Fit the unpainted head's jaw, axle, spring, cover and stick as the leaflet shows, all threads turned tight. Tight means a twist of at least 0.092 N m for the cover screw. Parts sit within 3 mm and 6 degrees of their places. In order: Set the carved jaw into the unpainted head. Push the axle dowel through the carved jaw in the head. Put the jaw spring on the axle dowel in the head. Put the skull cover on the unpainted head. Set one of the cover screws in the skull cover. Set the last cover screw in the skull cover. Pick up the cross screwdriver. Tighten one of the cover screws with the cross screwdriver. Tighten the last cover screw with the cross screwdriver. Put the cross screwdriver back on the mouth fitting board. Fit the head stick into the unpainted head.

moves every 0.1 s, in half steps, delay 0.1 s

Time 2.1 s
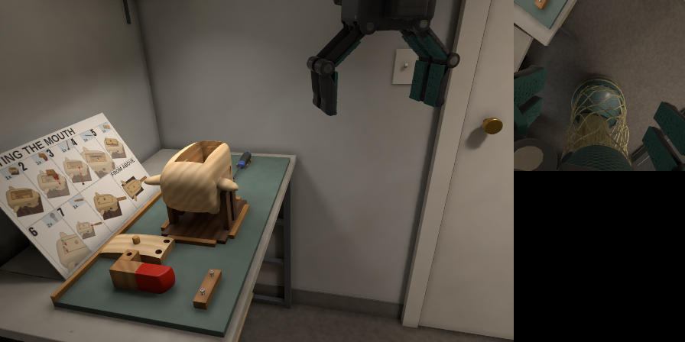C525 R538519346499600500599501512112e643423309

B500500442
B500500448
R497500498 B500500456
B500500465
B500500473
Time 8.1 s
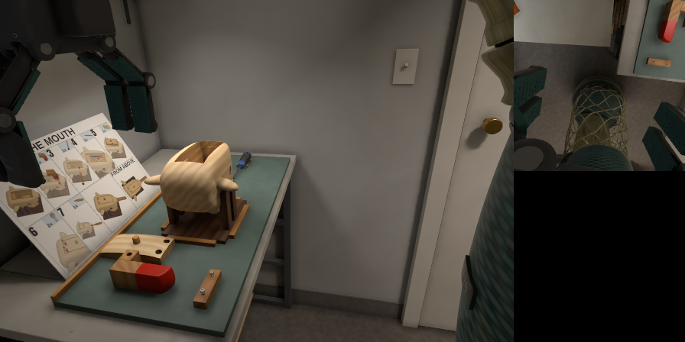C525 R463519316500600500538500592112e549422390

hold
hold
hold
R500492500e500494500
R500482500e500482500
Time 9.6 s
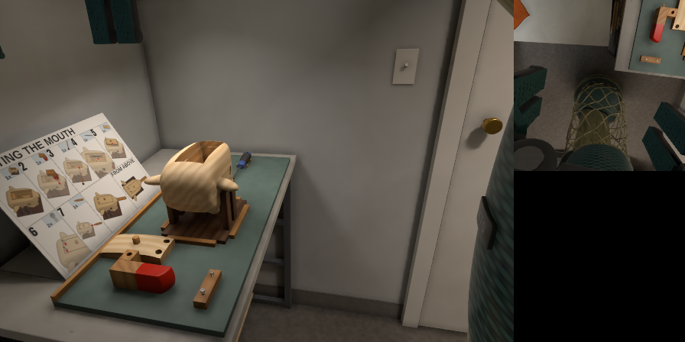C525 R463497316500600499538501592112e550403390

R500460500e500460500
R500460500e500460500
R500460500e500460500
R500460500e500460500
R500460500e500460500
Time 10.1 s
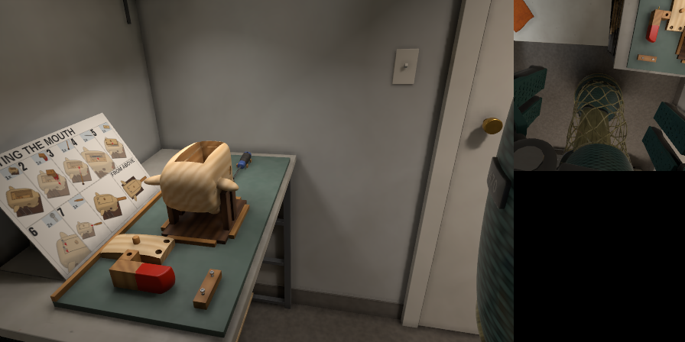C525 R463486316500600499538501592112e550392390

R500460500e500460500
R501460498e500460500
R501462498e498462499
R500466500e497462501
R500474500e494462501
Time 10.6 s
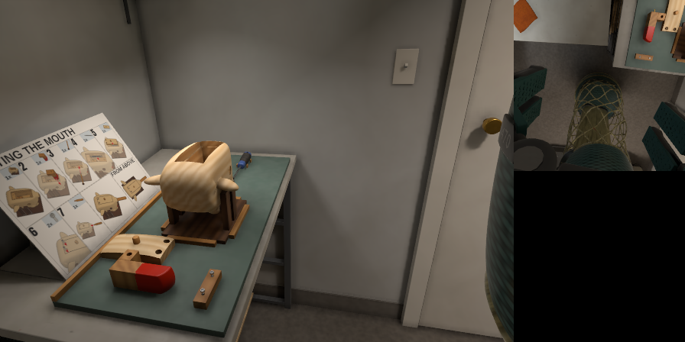C525 R463475316500600500538501592112e550381390

R500484500e496476499
hold
hold
hold
hold
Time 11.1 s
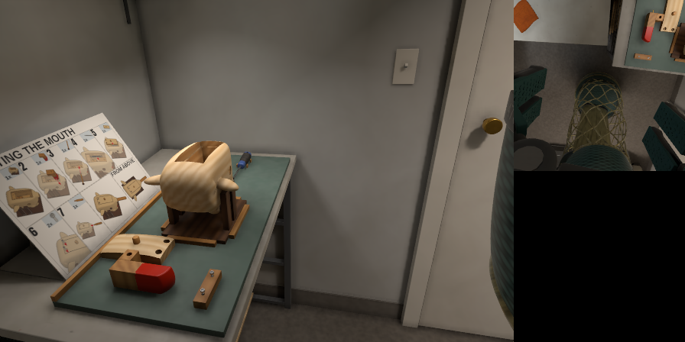C525 R463473316500600500538501592112e550376390

hold
R485540523497466505488
R468582549496434509500e452556584
R460600562495424511500e444574600
R460598562493422510500
R467594555495422511500
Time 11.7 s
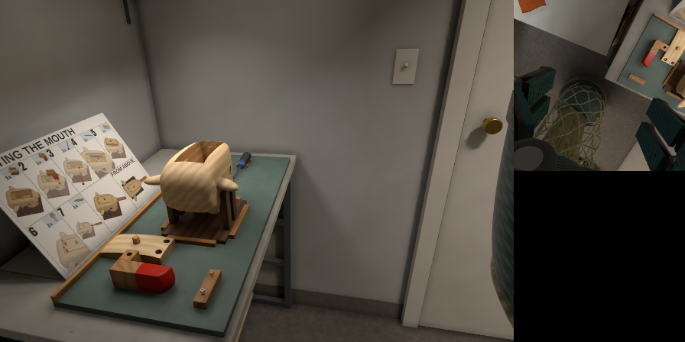C525 R457487325495600496500504600100e541386404

R467594550494422513500e459596595
R466594552494422513500e462604595
R464596558495422511500e466610588
R463596560493422510500e471614581
R465596554493424510500e475618575
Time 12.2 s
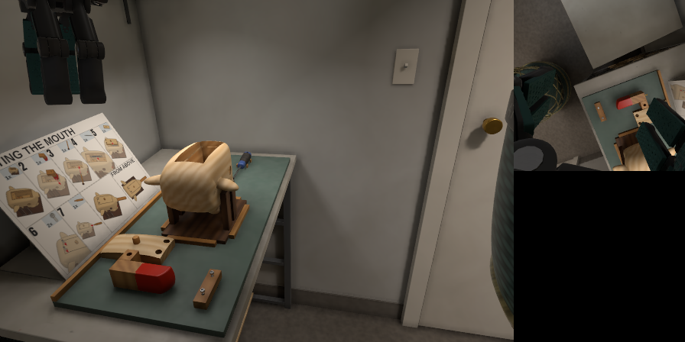C525 R447513340491598485431505572100e530413430

R465594554492422509500e477624568
R467594555491422506500e477626557
R466594556490426501500e475622541
R468594553489426498500e472618525
R466592552489424498500e467608507
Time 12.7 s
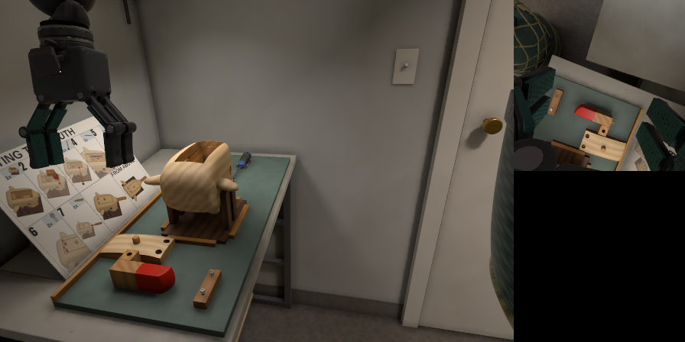C525 R438540356502596473400504507100e523447447

R465592554489424495500e464606496
R467592555489424495500e459600483
R467598557489422495500e458588470
R466594556491422496500e452582457
R464594555492422495500e450580446
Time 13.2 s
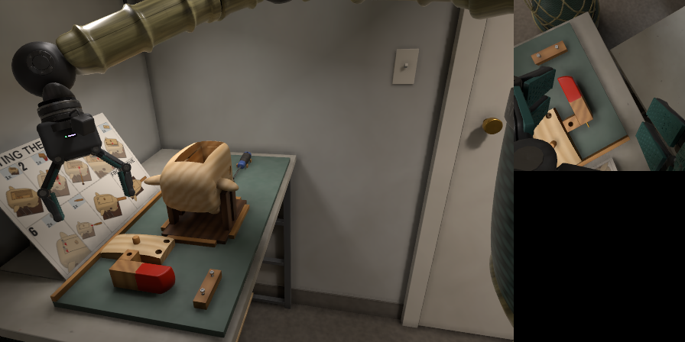C525 R428566372527592473422505438100e512476444

R464594555492420495500
R465590554491426496500
R477556535494452498500
R492518512
R500496500503496502500
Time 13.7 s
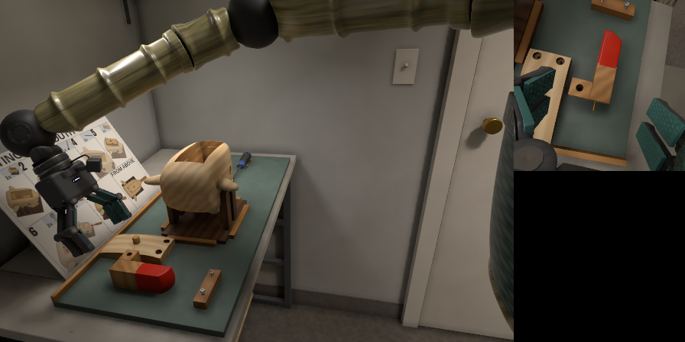C525 R420590386545588487475499403100e501495430

hold
hold
hold
hold
hold
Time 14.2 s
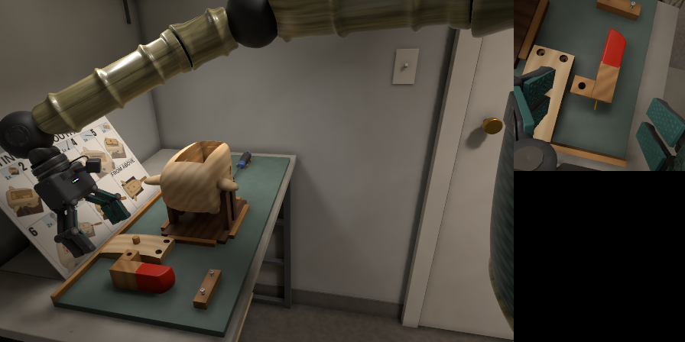C525 R420589386544589489477500403100e500494429

hold
R499498497
hold
R500498500
hold
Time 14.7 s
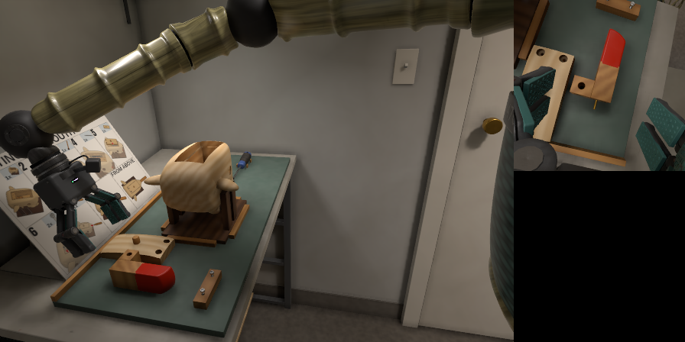C525 R420589386544589489477500403100e500494429

hold
R507530504497500483486e488542475
R514558507491500466500
R521568501491500463500
R519552496492498468500
R522534495495498478500
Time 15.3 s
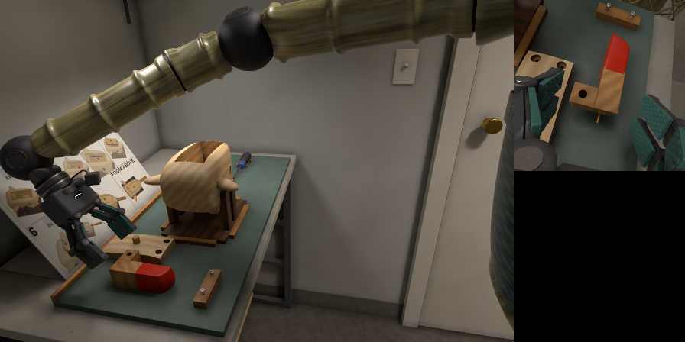C525 R422599387560578485477499403086e496506420

R519520496499500487500
R511512498
hold
hold
hold
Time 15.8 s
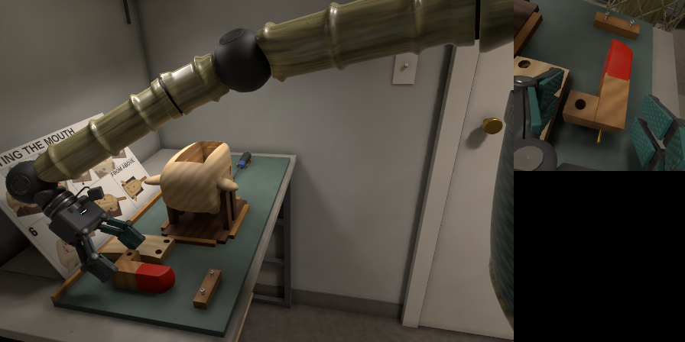C525 R426604386569571483477500403086e494513414

R500498500500498500460
R499500502500498500460
R500500500500500500460
R501500498500500500460
R503500499500500500490
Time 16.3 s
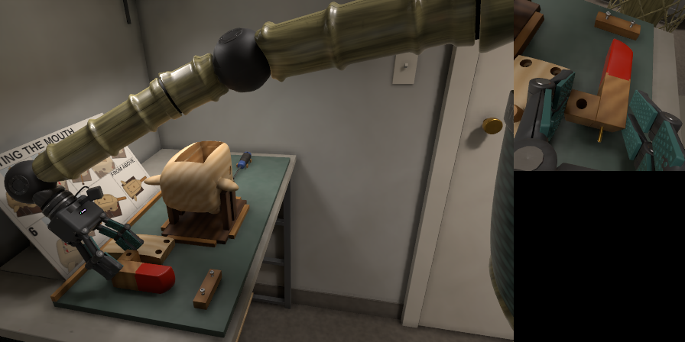C525 R426604386569571484478500403066e494513414

R500500500500500500490
R500500500500500500490
hold
hold
hold
R501478498
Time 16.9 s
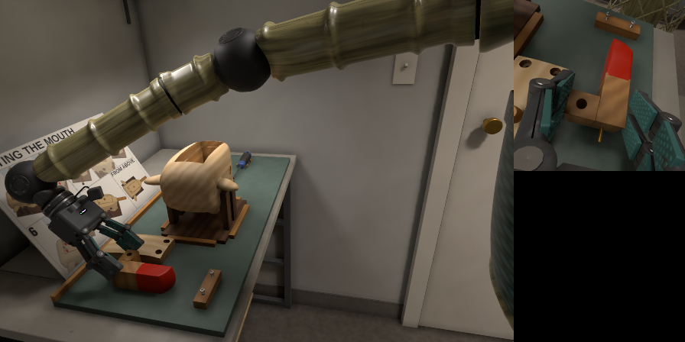C525 R426604386569571484478500403066e494513414

R501456498e506476520
R499446502
R502452501
R500468500
hold
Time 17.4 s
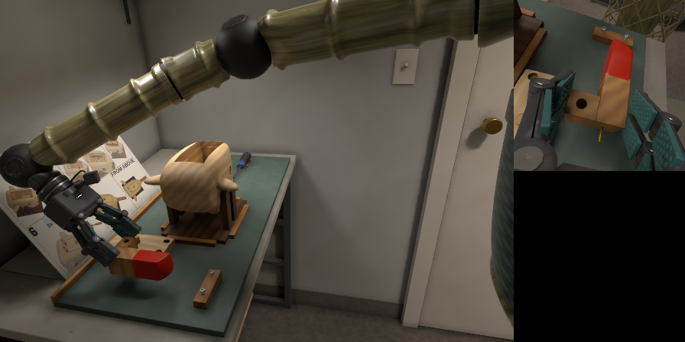C525 R426594386569571484478500403066e495507418

hold
hold
hold
hold
R498502499
hold
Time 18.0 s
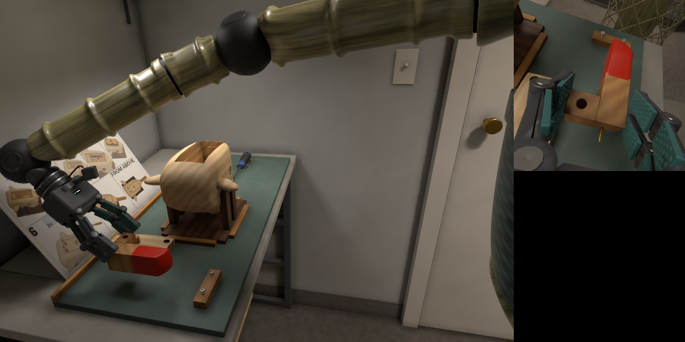C525 R426593386569571484478500403066e495506419

R501500498
hold
hold
R515464514510528507500e527442558
R529432529523558513500e558400612
